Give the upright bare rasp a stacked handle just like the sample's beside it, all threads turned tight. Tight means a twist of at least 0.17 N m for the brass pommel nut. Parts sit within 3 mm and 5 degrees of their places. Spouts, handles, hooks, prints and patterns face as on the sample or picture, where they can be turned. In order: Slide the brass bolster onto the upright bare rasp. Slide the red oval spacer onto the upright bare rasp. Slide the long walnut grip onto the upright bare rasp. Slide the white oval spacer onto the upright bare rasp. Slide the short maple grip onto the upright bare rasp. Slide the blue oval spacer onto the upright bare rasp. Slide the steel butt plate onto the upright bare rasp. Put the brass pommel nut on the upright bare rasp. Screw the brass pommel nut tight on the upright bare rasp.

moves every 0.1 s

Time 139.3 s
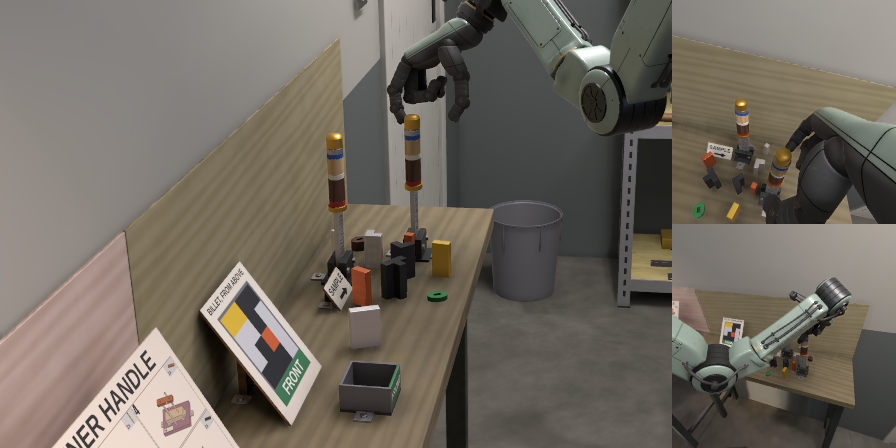C521 R533627696494592462409510540046t520513643i520605645m508552589r487549580e598608638

R510499503i499495500
Ri500495500
R499500499t498500500i501496500
hold
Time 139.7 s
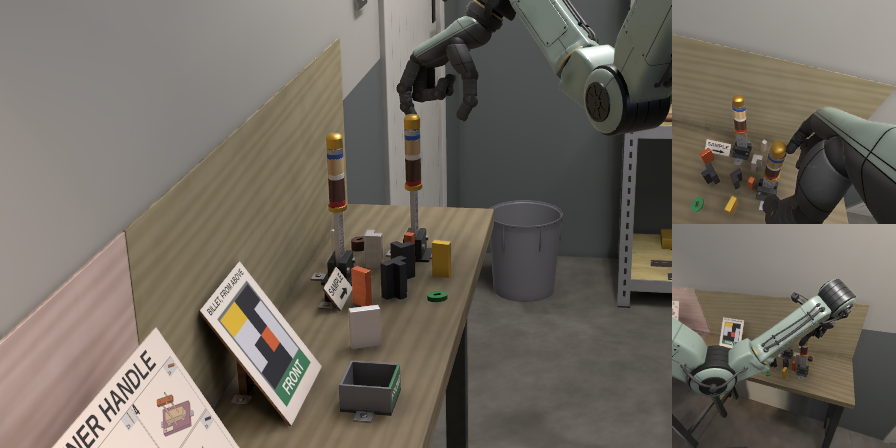C521 R537627698493592462409510541044t519514644i518601645m508552589r487549580e600608639

R501500499t499500500i501496500
R506499497t501500500
R510499493i502497500
R509500488500499500500i502496500
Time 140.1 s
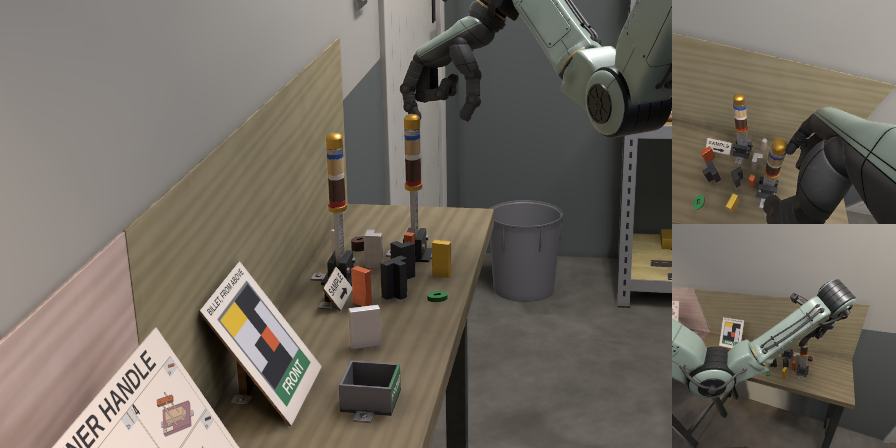C521 R539627697493592462409510541043t519514644i518600645m508552589r487549580e601609637

R505500483
R498500480
R491501481
R485502487i501504501
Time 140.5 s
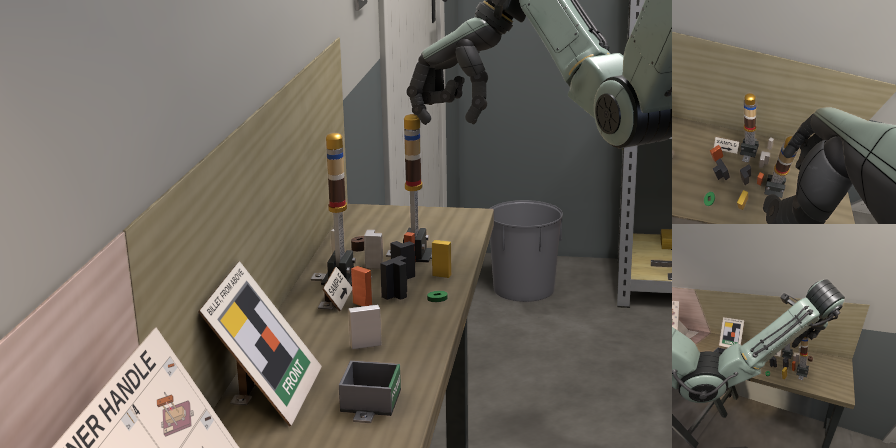C521 R539626690493592463409510541039t519514644i520592644m508552589r487549580e602611632

R482502496i500507501
R483502505i499508501
R487501512
R494500516i498506500
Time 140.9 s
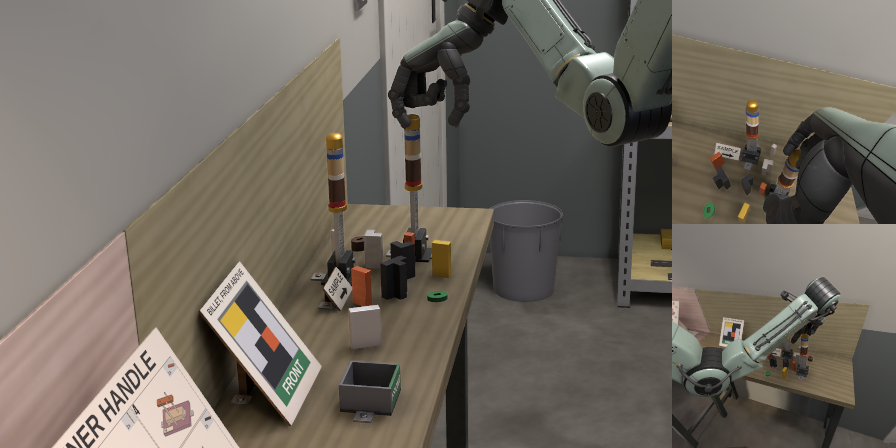C521 R532627690494592462409510540042t519514644i521598646m508552589r487549580e598610634

R501500518i498504499
R508500517
R514500513i498498499
R517500505i499496500
